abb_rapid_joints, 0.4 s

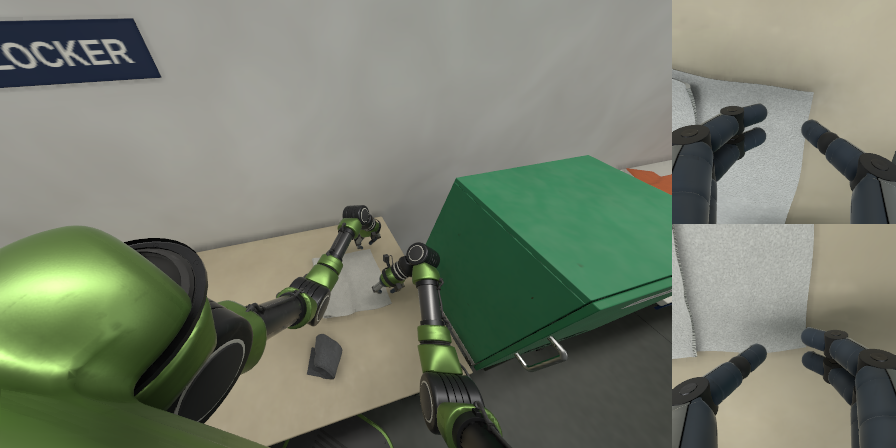R joints -23 25 76 41 -106 77, 552 64 887, 11 9 -99, 69 -72 1, 30, tips 0 -24 145, 12 23 147, -12 23 147. L joints 3 30 69 27 -67 125, 720 216 888, 10 9 -99, 69 -72 0, 30, tips 0 24 145, 12 -23 147, -12 -23 147. Torso joints 658. Base. Head 28 46. Camera 107 38 1664, 61 33 -72, 47 -88 0
T_ROB_R: MoveAbsJ [-23.4,25.5,76.3,41.1,-106.0,76.8], vmax, fine, tool0;
T_ROB_R: g_MoveTo 29.6;
T_ROB_R: Set_thumb [0.0,-23.9,145.4];
T_ROB_R: Set_index [11.5,23.0,146.7];
T_ROB_R: Set_middle [-11.5,22.7,146.8];
T_ROB_L: MoveAbsJ [2.5,30.2,68.8,26.6,-67.3,125.2], vmax, fine, tool0;
T_ROB_L: g_MoveTo 29.6;
T_ROB_L: Set_thumb [0.0,23.9,145.5];
T_ROB_L: Set_index [11.5,-22.7,146.8];
T_ROB_L: Set_middle [-11.5,-22.7,146.5];
Set_torso [657.6];
Set_base [0.0,0.0,0.0];
Set_head [28.0,46.0];

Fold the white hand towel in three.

T_ROB_R: MoveAbsJ [-23.7,27.3,71.0,40.2,-105.0,76.6], vmax, fine, tool0;
T_ROB_R: g_MoveTo 29.8;
T_ROB_R: Set_thumb [0.0,-23.3,145.4];
T_ROB_R: Set_index [11.5,22.8,146.6];
T_ROB_R: Set_middle [-11.5,22.4,146.7];
T_ROB_L: MoveAbsJ [2.9,32.6,62.2,29.2,-66.0,123.6], vmax, fine, tool0;
T_ROB_L: Set_thumb [0.0,24.6,145.4];
T_ROB_L: Set_index [11.5,-22.2,146.7];
T_ROB_L: Set_middle [-11.5,-22.2,146.4];
Set_base [-0.2,-0.2,0.0];
